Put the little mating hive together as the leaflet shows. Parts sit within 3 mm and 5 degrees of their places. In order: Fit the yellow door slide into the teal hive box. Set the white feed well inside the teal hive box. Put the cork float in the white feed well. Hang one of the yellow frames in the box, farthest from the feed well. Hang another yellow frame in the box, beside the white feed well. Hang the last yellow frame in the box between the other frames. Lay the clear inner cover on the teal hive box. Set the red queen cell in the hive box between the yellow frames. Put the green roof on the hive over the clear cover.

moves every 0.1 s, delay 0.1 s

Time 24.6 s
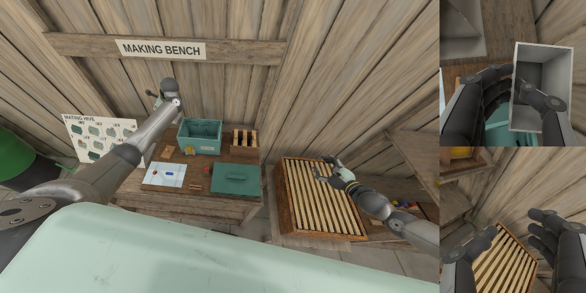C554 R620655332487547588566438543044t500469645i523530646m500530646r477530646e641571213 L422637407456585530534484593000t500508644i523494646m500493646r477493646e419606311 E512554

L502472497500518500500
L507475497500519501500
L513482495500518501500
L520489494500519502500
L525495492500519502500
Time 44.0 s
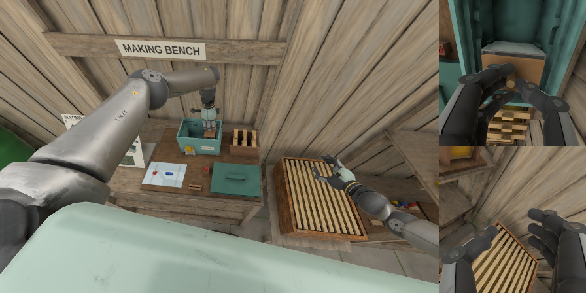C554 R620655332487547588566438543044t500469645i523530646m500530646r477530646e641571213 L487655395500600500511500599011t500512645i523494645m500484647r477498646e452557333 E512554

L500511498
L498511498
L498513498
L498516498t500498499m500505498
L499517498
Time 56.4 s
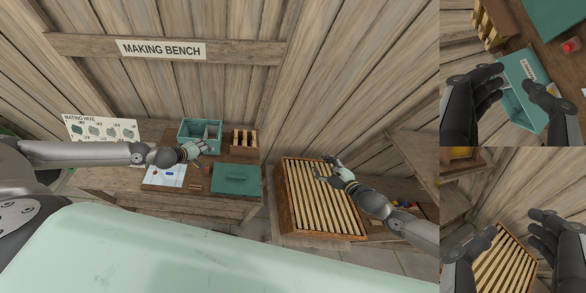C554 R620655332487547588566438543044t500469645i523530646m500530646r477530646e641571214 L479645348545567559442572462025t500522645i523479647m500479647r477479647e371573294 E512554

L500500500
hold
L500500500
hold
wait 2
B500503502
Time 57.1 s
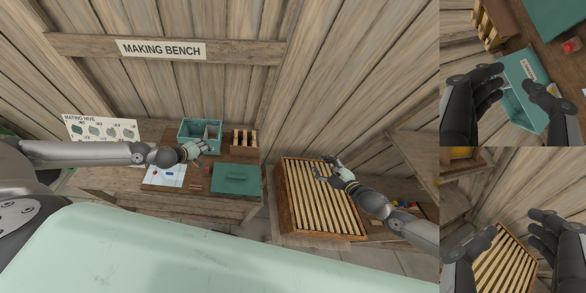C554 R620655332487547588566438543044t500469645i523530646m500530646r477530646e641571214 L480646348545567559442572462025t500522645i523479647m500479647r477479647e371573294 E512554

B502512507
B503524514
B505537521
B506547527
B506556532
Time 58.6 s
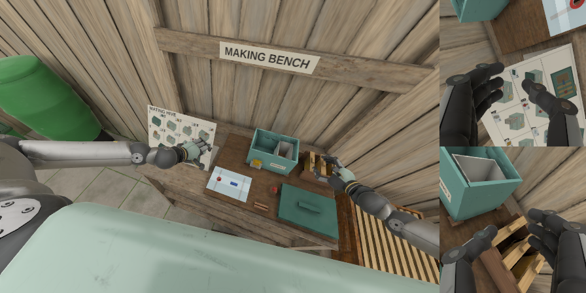C555 R621655332488547588565437543044t500469645i523530646m500530646r477530646e643571213 L481646348545567559442572462025t500522645i523479647m500479647r477479647e374573294 E512554

hold
hold
hold
hold
hold
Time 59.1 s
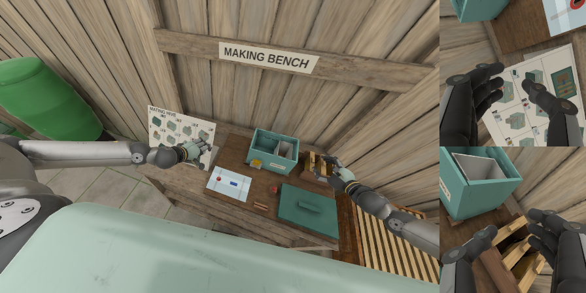C554 R620655333487546588566438543044t500469645i523530646m500530646r477530646e640571214 L479646349544567559442572462025t500522645i523479647m500479647r477479647e370573295 E512554

hold
hold
hold
R501500501498499500500
R501501504496497501500
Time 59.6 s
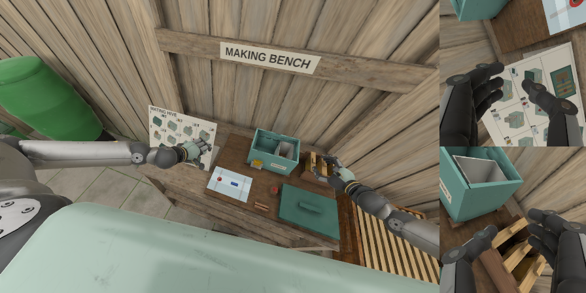C554 R620655332487547588566438543044t500469645i523530646m500530646r477530646e641571214 L480646348545567559442572462025t500522645i523479647m500479647r477479647e371573295 E512554

R502501506493495501500
R502501506491494501500
R504500507488493502500
R504501508486491502500
R505502508486491502500
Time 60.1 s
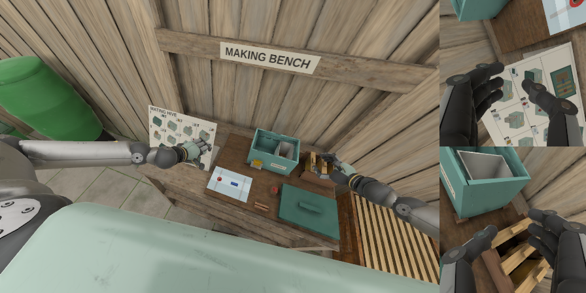C554 R622656336478558579563447557044t500469645i523530646m500530646r477530646e641571216 L480646348545567559442572462025t500522645i523479647m500479647r477479647e371573294 E512554

R504502508485491503500
R504502509484490502500
R504502509484490502500
R504503508485491502500
R504502508485491502500
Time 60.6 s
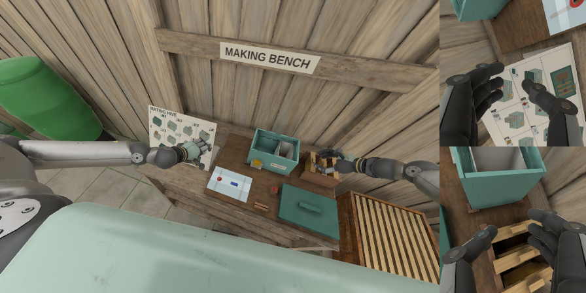C554 R624658340463575555553468579044t500469645i523530646m500530646r477530646e640577231 L480646348545567559442572462025t500522645i523479647m500479647r477479647e371573294 E512554

R504502507485491502500
R503502507485491502500
R502502506487492501500
R502501505490494500500
R502502504493496500500e476488546
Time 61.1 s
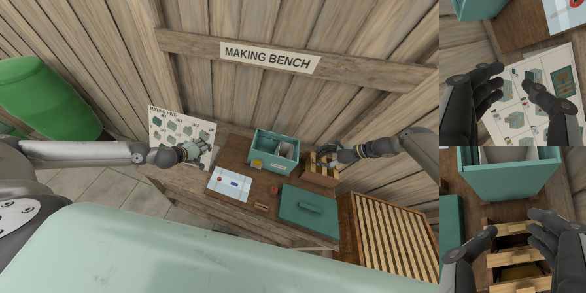C554 R626660344452583528541493591044t500469645i523530646m500530646r477530646e631577259 L480646348545567559442572462025t500522645i523479647m500479647r477479647e371573294 E512554

R503501504
R503498502499499499500
hold
hold
R499500498
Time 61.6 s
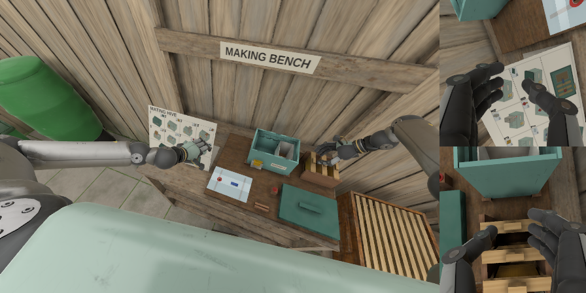C554 R628660346451585521537499593044t500469645i523530646m500530646r477530646e624573273 L480646348545567559442572462025t500522645i523479647m500479647r477479647e371573294 E512554

hold
hold
hold
hold
hold
R498499497
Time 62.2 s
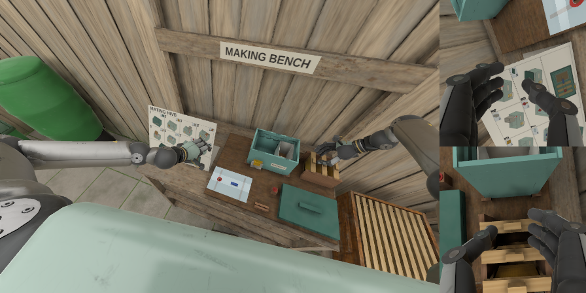C554 R628661346451585520537499593044t500469645i523530646m500530646r477530646e624573273 L480646348545567559442572462025t500522645i523479647m500479647r477479647e371573294 E512554

hold
R498499498
hold
hold
R496505499500500501500
R495511499499500502500e486502516
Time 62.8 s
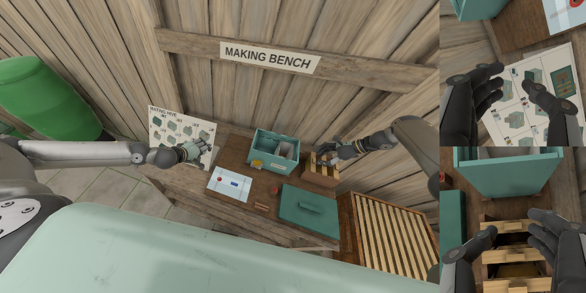C554 R628661346451585521537499593044t500469645i523530646m500530646r477530646e624574273 L480646348545567559442572462025t500522645i523479647m500479647r477479647e371573294 E512554

R496513499e488502514
R497513500e491503509
R498513498e491506508
R498510497e491506508
Re493505506
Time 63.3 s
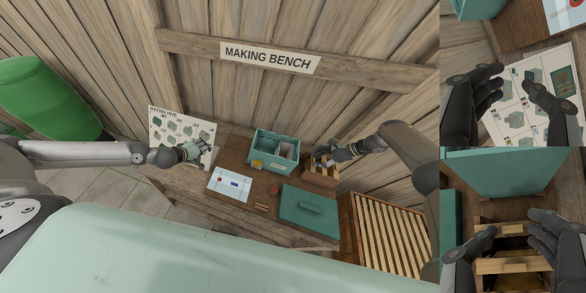C554 R626668346450584520537501593044t500469645i523530646m500530646r477529646e620575278 L480646348545567559442572462025t500522645i523479647m500479647r477479647e371573294 E512554

Rt500502500i500499500m500499500r500499500
R499503498t500505500i500495500m500495500r500495500
Ri500492500m500492500r500492500
Rt500505500i500496500m500496500r500496500
Rt500505500i500496500m500496500r500496500
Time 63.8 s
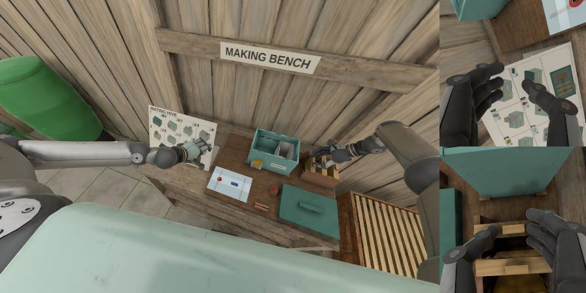C554 R626669346449584520537501593038t500470645i523526646m500526646r477526646e618576280 L480646348545567559442572462025t500522645i523479647m500479647r477479647e372573294 E512554

Rt500505500i500496500m500501500r500496500
Rt500506500
hold
Rt500506500
Rt500504499i500499500m500498500
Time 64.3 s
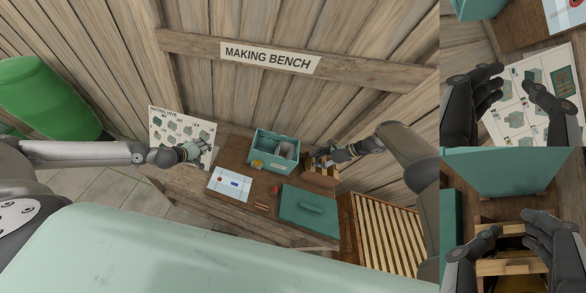C554 R626669346449584519537501593034t500474645i523520646m500526647r477521646e618576280 L480646348545567559442572462025t500522645i523479647m500479647r477479647e372573294 E512554

Rt500507497i500497499m500495499r500497499
Rt500510497i500495499m500493499r500495499
hold
R499502498
Ri500498500m500494499r500498500
Rt500507498m500493499r500498500
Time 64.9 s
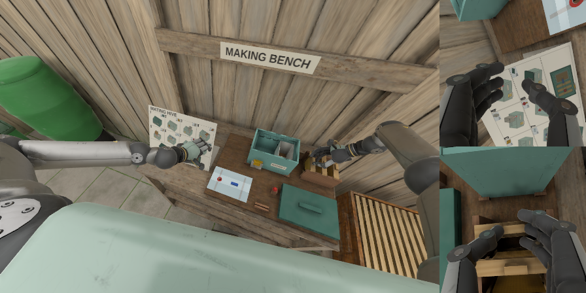C554 R626669347450584520537500593028t500479644i523515645m500524646r477516645e618576279 L480646348545567559442572462025t500522645i523479647m500479647r477479647e372573294 E512554

hold
R499501497
R499496497
R499489497t500506499m500493499e508494494
R499477498t500504499r500501500e516486487
R499467497t500501500i500502501m500494499r500502501e519482485
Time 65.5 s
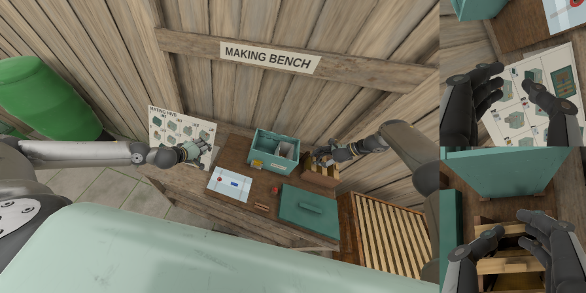C555 R626666346450584520537501593028t500479644i523514645m500525647r477514645e620575277 L480646348545567559442572462025t500522645i523479647m500479647r477479647e371573294 E512554

R498458497t500500501m500495499e517479486
R498450498r500502501e515473487
R498447499t500502500e513468490
R498449499m500495499e509467492
R495456500m500496499e505472495
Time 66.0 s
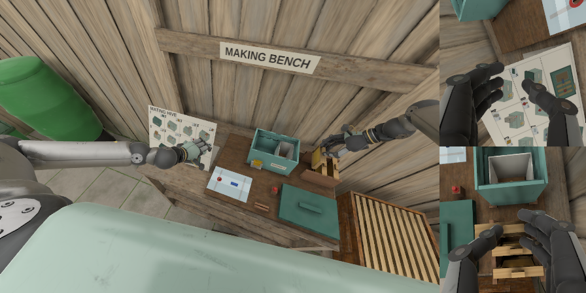C554 R626642346450584520537500593029t500477645i523516646m500524647r477516646e631562267 L480646348545567559442572462025t500522645i523479647m500479647r477479647e371573294 E512554

R490465502e502478499
R481476505t500502499e500486501
R472485509e498494502
R461493512e498501504 Le501501500
R453496515m500497499
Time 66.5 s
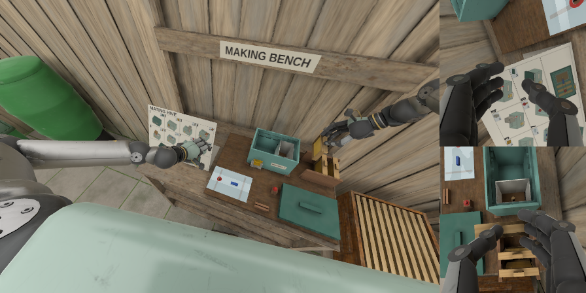C554 R617626350450584519537501593029t500477645i523516646m500524647r477517646e633550264 L480644348545567559442572462025t500522645i523479647m500479647r477479647e371572294 E512554

R450498517501501500500
R448501517
R448498518
R447499518t500501500
R448499518501501500500
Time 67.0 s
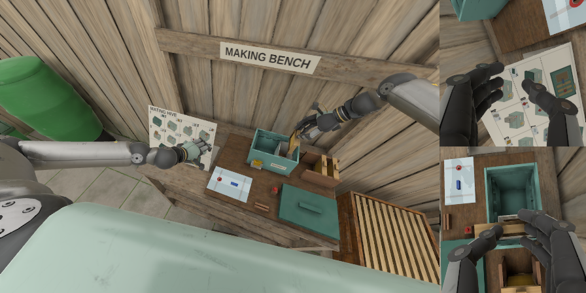C554 R590628360450585520538500593029t500477645i523516646m500524647r477517646e629555270 L480646348545567559442572462025t500522645i523479647m500479647r477479647e371573294 E512554

R447499517
R450498516
R453499516
R463505513e479504522
R471511509m500497500e482505518
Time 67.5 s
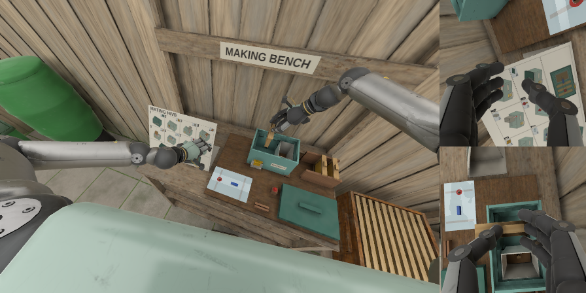C554 R563628370451585521538500592030t500477645i523516646m500524647r477517646e620558282 L480646348545567559442572462025t500522645i523479647m500479647r477479647e372573294 E512554

R482516505e487508511
R491519502e491510506
R497516499
R500511498
hold
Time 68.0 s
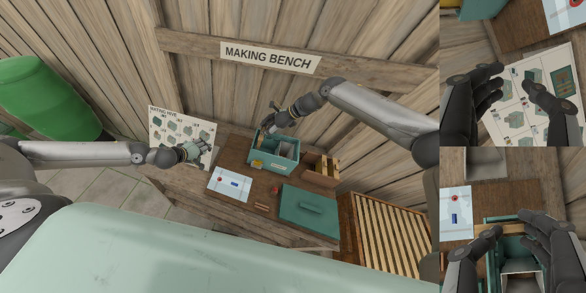C555 R556637372451585521538500592030t500477645i523516646m500524647r477517646e614562287 L480646348545567559442572462025t500522645i523479647m500479647r477479647e371573293 E512554

R500500499500501500500
hold
hold
hold
hold
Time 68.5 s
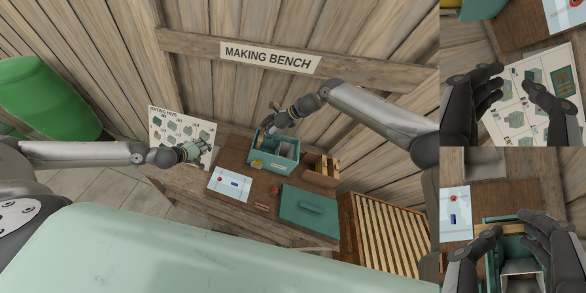C555 R556637373451585521539500592030t500477645i523516646m500524647r477517646e614563287 L480646348545567559442572462025t500522645i523479647m500479647r477479647e372573294 E512554

R501499498
R502499498
hold
R501499499
hold
hold
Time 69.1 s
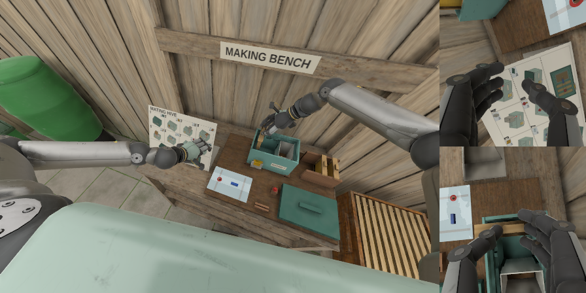C554 R557638373451585521539500592030t500477645i523516646m500524647r477517646e614563287 L480646348545567559442572462025t500522645i523479647m500479647r477479647e371573294 E512554

R501505498
R502511497
R503517497500499501500
R504520497
R502523497
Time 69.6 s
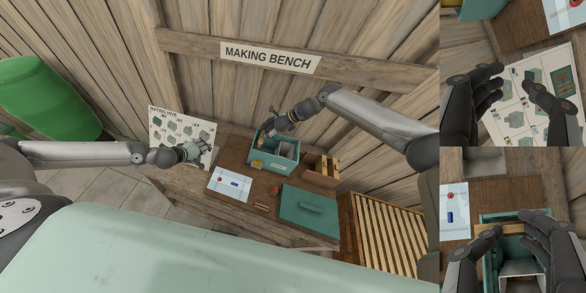C554 R558643372450584520538500592030t500477645i523516646m500524647r477517646e614565287 L480646348545567559442572462025t500522645i523479647m500479647r477479647e371573294 E512554

R501524498
R500522499
R500520499
R500514498
R500509498
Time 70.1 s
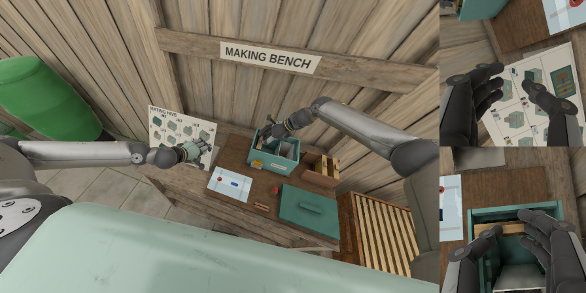C555 R558656372450584520538500592030t500477645i523516646m500524647r477517646e611571287 L480646348545567559442572462025t500522645i523479647m500479647r477479647e371573293 E512554

R500503498501500500500
R500500498
hold
hold
R500503500499500500500
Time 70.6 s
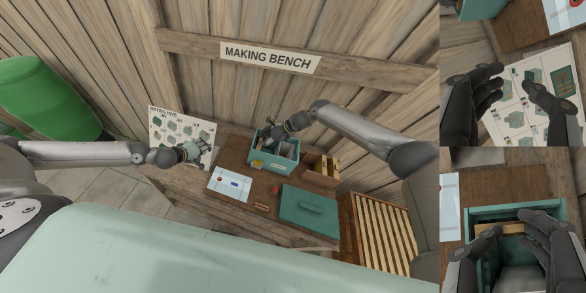C554 R558657372450584521538500592030t500477645i523516646m500524647r477517646e611573287 L480646348545567559442572462025t500522645i523479647m500479647r477479647e371573294 E512554

R501506501
R501508500499500500500
R501510499
R500509499
R500507498i500501500e495501505
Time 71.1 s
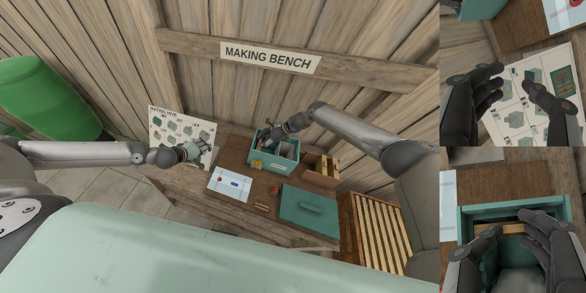C555 R558661373450584519538501592030t500477645i523516646m500524647r477517646e609574289 L480646348545567559442572462025t500522645i523479647m500479647r477479647e372573293 E512554

R500506498
R500504499
R500502498
hold
hold
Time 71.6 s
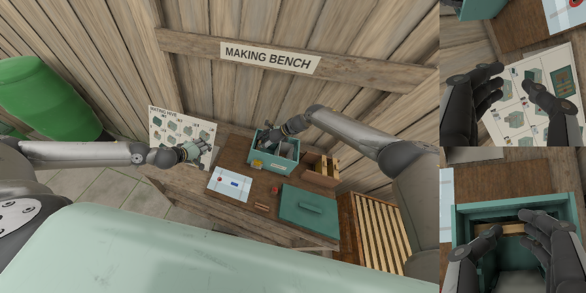C554 R558664373450584520538501592029t500477645i523517646m500524647r477517646e608575289 L480646348545567559442572462025t500522645i523479647m500479647r477479647e372573294 E512554

Rm500498499
Rt500501500m500499500
Rt500499500m500501500
Ri500501500r500501500
Rt500498500i500502500m500501500r500502500
Rt500498500m500502500
Rt500496500i500505500m500504500r500504500
R501501498t500491500i500512501m500508500r500509500
Rt500491500i500513501m500508500r500509500
Rt500491500i500513501m500507500
R500501499i500510500
